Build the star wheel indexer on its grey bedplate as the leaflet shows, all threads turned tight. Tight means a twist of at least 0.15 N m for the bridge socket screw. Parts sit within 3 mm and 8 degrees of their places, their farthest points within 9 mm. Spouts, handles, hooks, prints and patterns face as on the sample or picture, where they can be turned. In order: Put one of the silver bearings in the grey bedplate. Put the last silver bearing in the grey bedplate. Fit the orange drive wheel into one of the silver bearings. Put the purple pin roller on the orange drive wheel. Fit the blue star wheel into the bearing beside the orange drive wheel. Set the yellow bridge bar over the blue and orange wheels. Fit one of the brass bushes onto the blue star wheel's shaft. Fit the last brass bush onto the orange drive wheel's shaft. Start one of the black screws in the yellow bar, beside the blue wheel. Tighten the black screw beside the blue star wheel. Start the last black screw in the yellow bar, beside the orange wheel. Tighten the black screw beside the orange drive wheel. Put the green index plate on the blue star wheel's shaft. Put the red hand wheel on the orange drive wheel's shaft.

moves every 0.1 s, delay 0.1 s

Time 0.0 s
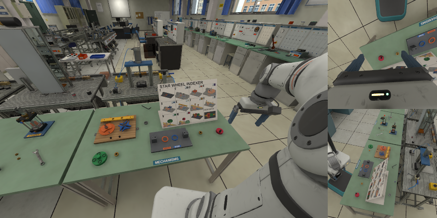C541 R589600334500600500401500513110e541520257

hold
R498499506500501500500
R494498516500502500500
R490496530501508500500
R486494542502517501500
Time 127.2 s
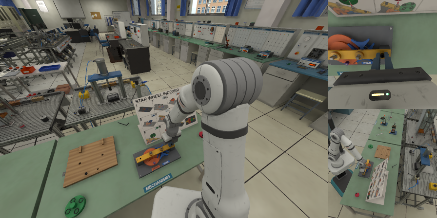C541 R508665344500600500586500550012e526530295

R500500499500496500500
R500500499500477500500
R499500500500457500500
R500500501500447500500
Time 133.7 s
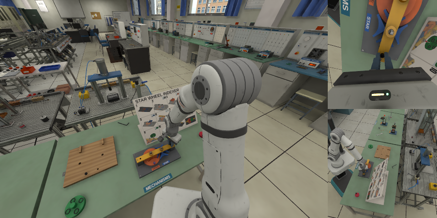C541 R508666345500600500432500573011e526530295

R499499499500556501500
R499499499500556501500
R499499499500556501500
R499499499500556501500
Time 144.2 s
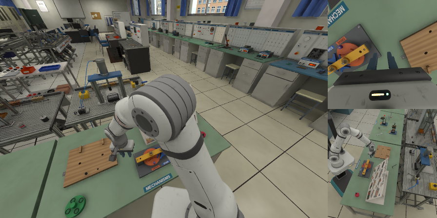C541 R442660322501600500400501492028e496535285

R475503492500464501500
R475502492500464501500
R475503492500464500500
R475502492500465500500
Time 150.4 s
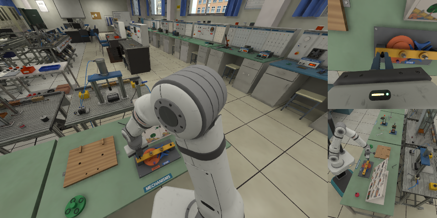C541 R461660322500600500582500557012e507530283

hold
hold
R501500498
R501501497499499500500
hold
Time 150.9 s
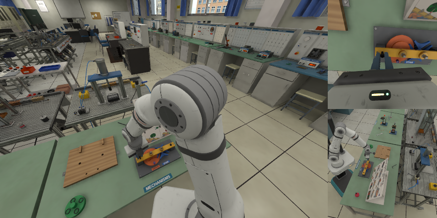C541 R462660322500600500582500557012e507530283

R501502499500500500500
R500505500
R500508500
R500509500
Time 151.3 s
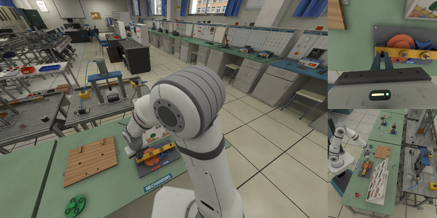C541 R462662321500600500582500558012e507530284

R501509500
R500506500
hold
hold
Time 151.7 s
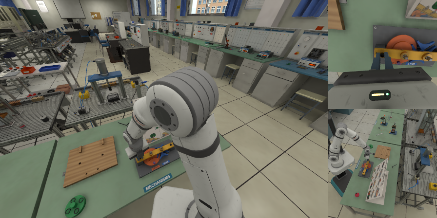C541 R462664322500600500582500558012e505531285

R499502500500523500500
R499502500500546500500
R500502500500559500500
R500502500500560501500
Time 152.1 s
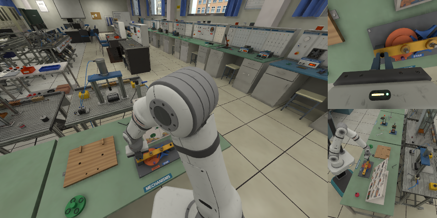C541 R462664321500600500598500522012e505531285

R500502500500560501500
R500502500499560500500
R501502500499560500500
R501502500500560500500
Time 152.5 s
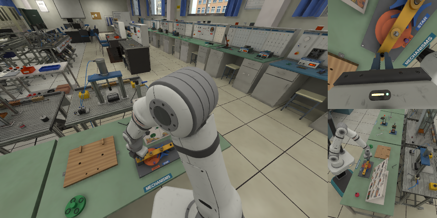C541 R462664321500600500582500442012e505531285

R501502500500560500500
R502502500499560500500
R502502500499561500500
R502502499500561500500
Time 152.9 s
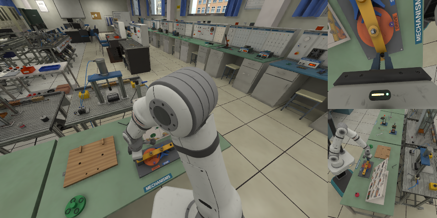C541 R462664322500600500512500401012e505531285

R502502499500560500500
R502502499499560500500
R502502498499560500500
R502502498499560500500
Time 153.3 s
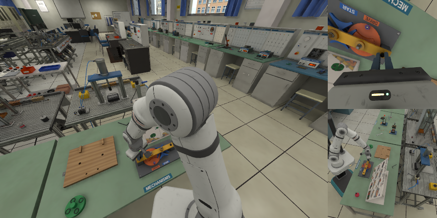C541 R462664322500600501434500424012e505531285

R501502498499560500500
R501502497499560501500
R501502497499560501500
R501502497499560501500
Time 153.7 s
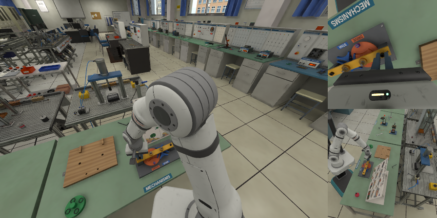C541 R462664322500600501400500497012e505532285

R500502497499560501500
R500502497499561501500
R500501497499561501500
R499501498499560501500
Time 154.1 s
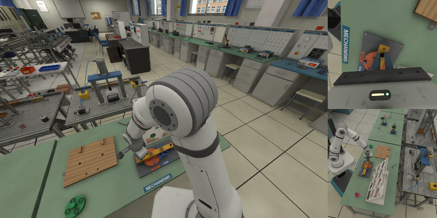C541 R462665322500600501431500573012e505532285

R499501498499560501500
R499501498499560501500
R499501498499560501500
R499501499500556501500
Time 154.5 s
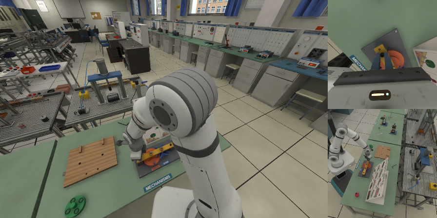C541 R462665322501600500507500600012e505532285

R499501499500537501500
R499501499500516501500
hold
hold
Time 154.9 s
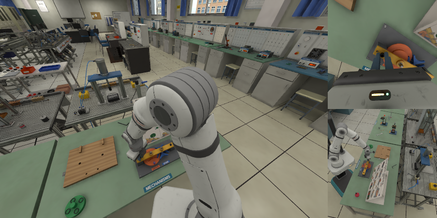C541 R462665321500600500549500587012e505531285

R499501500499500500510
hold
hold
hold
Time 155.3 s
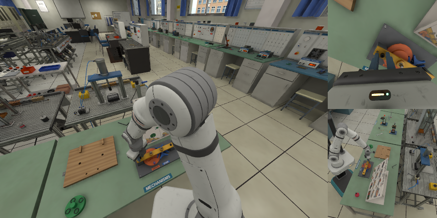C541 R462665321500600500549500587022e505532286

R500499500500496500500
R499499500500478500500
R499500500500458500500
R500500500500447500500
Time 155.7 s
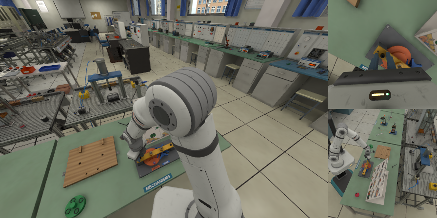C541 R462665322500600500531500595022e505532286

R501500500500445500500
R500500500500444500500
R500500500500444500500
R500500500500444500500
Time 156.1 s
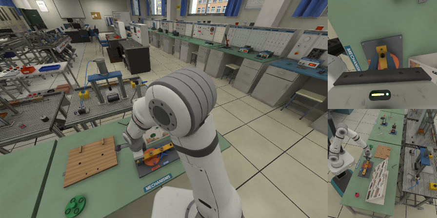C541 R462665322500600500455500590022e505532286

R500500500500444500500
R500500500500444500500
R500500500500444500500
R500500500500444500500
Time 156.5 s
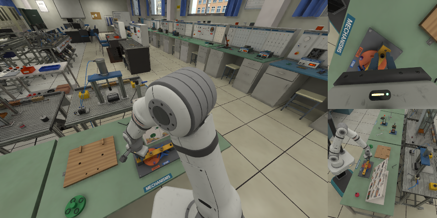C541 R462665322500600500405500532022e505532286

R500499500500444500500
R500499500500444500500
R500500500500444500500
R500500500500444500500
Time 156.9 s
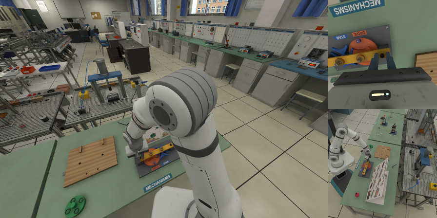C541 R462665322500600500410500456022e505532285

R500500500500444500500
R500500500501444500500
R500500500501444500500
R500500500500444500500
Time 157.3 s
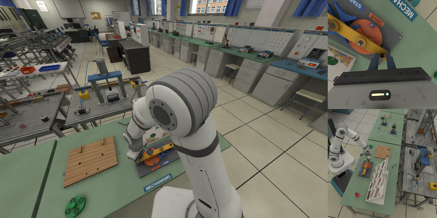C541 R462665322500600500468500405022e505532285

R500500500500444499500
R500500500500444499500
R500500500500444500500
R500500500500444500500
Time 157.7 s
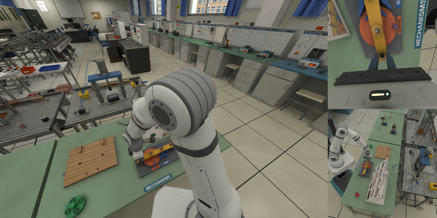C541 R462665322500600500545500410022e505532286

R501500500500444500500
R500499500500444500500
R500499500500444500500
R500500500501444500500
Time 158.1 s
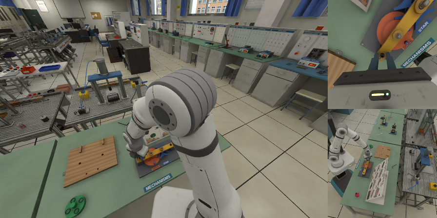C541 R462665322500600500595500468022e505532286

R500500500501444500500
R500500500500444500500
R500500500500447500500
R500500500500466500500
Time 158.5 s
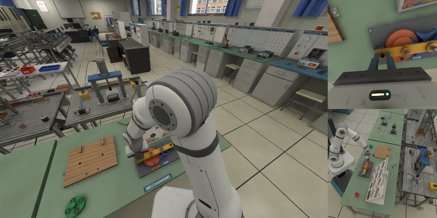C541 R462665322500600500590500544022e505532285

R500500500500486500500
hold
R500500500
R500499500500500500478
hold
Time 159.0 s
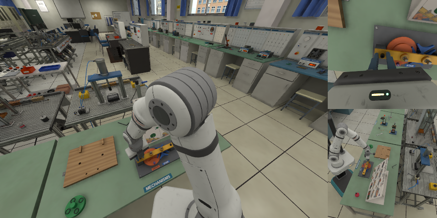C541 R462665322500600500578500562022e505532286

R500500500
hold
R500500499500504500500
R500500499500522500500
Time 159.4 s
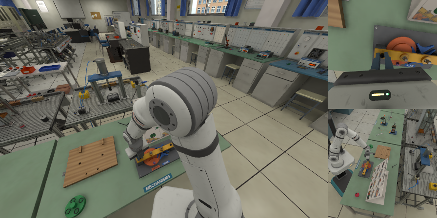C541 R462665322500600500578500562012e505532285

R500500499500542500500
R500500499500554500500
R500500499500556500500
R500500499500557501500
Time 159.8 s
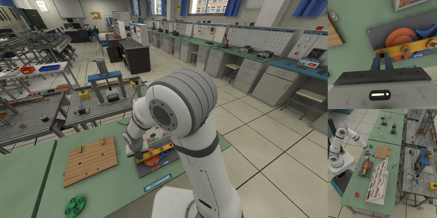C541 R462665322500600500598500519012e505532285

R500500499500557501500
R500500499499557500500
R500500499499556500500
R500500499500556501500
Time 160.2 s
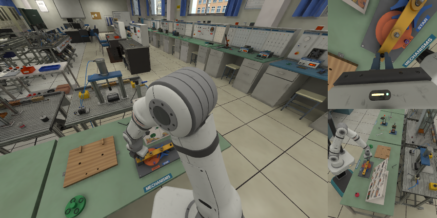C541 R462665322500600500583500444012e505532285

R500500499500556501500
R500500499500556501500
R500500499499556500500
R500500499499556500500
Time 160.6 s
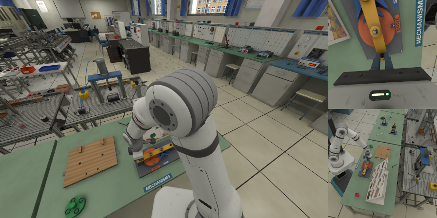C541 R462665322500600501519501402012e505532285

R500500499500557500500
R500500499500556501500
R500500499499556501500
R500500499499556501500
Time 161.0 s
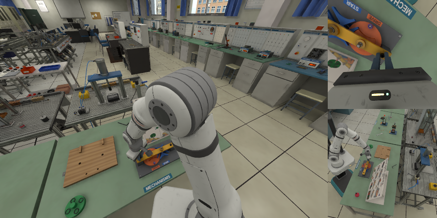C541 R462665322500600501444501417012e505532285

R500500500499556500500
R500500500499556500500
R500500500500556501500
R500500500500556501500
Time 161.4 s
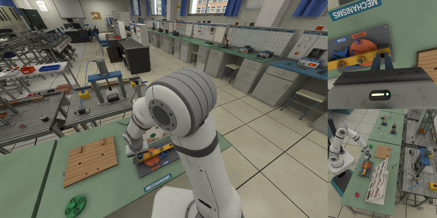C541 R462665322500600500402500481012e505532286

R500500500500556501500
R500499500500556501500
R500499500500556501500
R500499500500556501500
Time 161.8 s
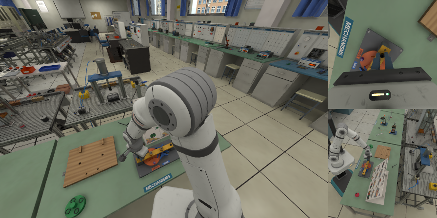C541 R462665322501600500417500556012e505532286

R500499499500556501500
R500499499500556501500
R500499499500556501500
R500499499500556500500
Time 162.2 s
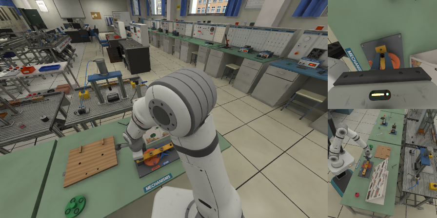C541 R462665322500600500481500598012e505532285

R500499499500553500500
R500499499500535500500
hold
hold
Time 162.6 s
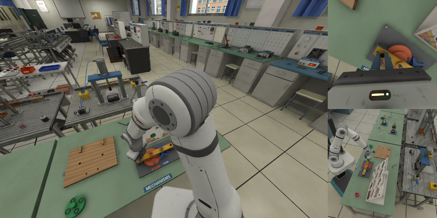C541 R462665322500600500547500588012e505532285

hold
R500500499500500500510
R500500499500496500509
R500500500500478500500
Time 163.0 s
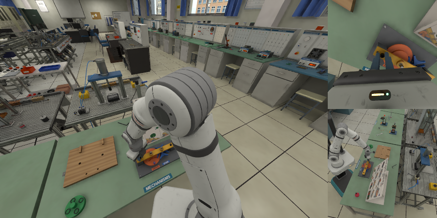C541 R462665322500600500549500587018e505532286

R500500500500458500500
R500500500500446500500
R500500500500444500500
R500500500500444500500
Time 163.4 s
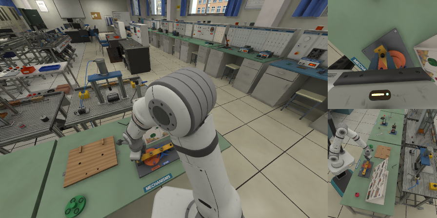C541 R462665321500600500493500600021e505532286

R500500500500444500500
R500500500500444500500
R500500500500444500500
R500500500500444500500
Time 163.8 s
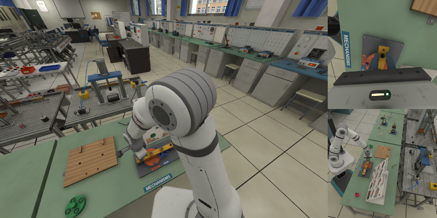C541 R462665322500600500425500566021e505532286

R500500500500444499500
R500499500500444499500
R500499500500444500500
R500500500500444500500
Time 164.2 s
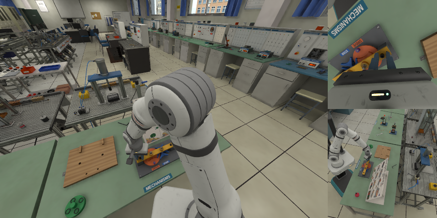C541 R462665322500600500400500493021e505532286

R501500500500444500500
R500500500500444500500
R500500500500444500500
R500500500501444500500
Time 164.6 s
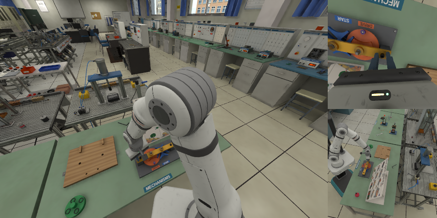C541 R462665322500600500434500425021e505532286

R500500500501444500500
R500500500500444500500
R500500500500444500500
R500500500500444500500
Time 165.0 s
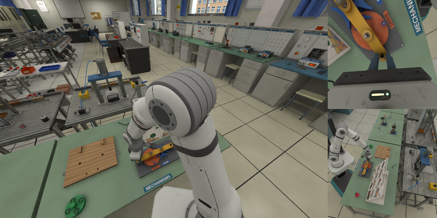C541 R462665322500600500507500400021e505532286

R500499499500444500500
R500499500500444499500
R500500500501444500500
R500500500501444500500
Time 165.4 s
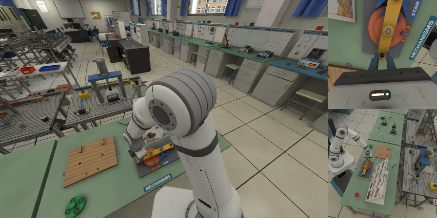C541 R462665322500600500575500434021e505532286

R500500500500444500500
R500500500500444500500
R500500500500444500500
R501499500500444500500
